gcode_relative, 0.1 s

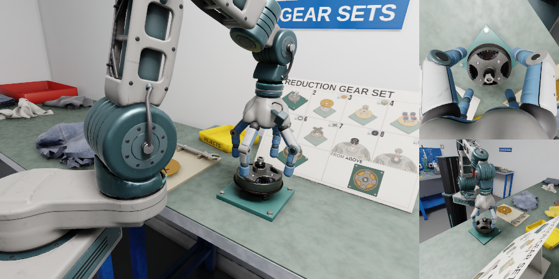R 348 -369 102, 0 0 -100, 49 87 0, 123, tips 0 -72 158, 70 0 158, 0 70 158, -70 0 158. Base. Camera -241 -349 371, 92 17 -36, 20 -98 4

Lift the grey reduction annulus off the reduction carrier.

G91 G1 X0.1 Y-0.1 Z-2.4 A0.0 B0.0 C-9.5 S128.5
